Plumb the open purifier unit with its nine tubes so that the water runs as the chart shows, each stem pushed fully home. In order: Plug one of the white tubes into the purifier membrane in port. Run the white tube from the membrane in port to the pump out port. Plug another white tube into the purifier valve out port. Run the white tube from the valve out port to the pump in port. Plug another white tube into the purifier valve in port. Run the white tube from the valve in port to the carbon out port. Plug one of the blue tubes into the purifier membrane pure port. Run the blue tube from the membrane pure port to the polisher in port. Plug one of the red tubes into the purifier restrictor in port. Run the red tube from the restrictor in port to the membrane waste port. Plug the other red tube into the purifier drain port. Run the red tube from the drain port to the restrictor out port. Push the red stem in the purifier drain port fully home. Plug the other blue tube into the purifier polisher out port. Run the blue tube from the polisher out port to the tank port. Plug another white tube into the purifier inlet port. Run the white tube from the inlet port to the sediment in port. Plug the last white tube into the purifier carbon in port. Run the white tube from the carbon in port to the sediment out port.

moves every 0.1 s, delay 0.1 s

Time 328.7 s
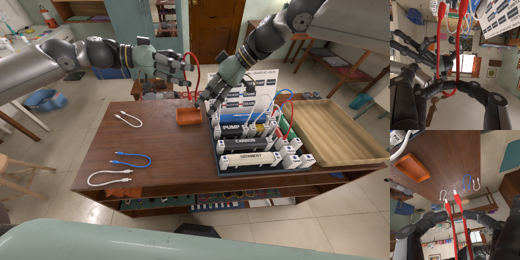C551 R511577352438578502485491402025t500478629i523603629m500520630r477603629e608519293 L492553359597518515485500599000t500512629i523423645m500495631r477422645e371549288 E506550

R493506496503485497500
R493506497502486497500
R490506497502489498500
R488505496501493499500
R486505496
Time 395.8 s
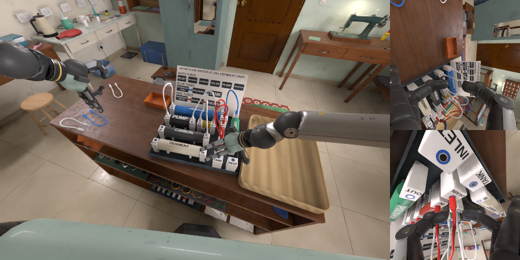C551 R531637342458580543421491440019t500480629i523603629m500518630r477603629e627551285 L415577369525567570535427558023t500521629i523398629m500480631r477397629e359548259 E506550

Rt500504500m500495500
Rt500503500m500495500
Rt500503500m500495500
Rt500503500m500495500
Rt500504500m500495500
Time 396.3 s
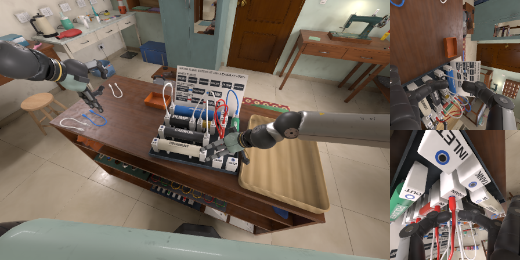C551 R531637342458580543421491440009t500484629i523603629m500511630r477603629e627551285 L415577369525567570535427558023t500521629i523398629m500480631r477397629e359548260 E506550

Rt500504500m500495500
Rt500504500m500495500
Rt500504500m500495500
Rt500500499m500495500
R500499499t500501499m500499499
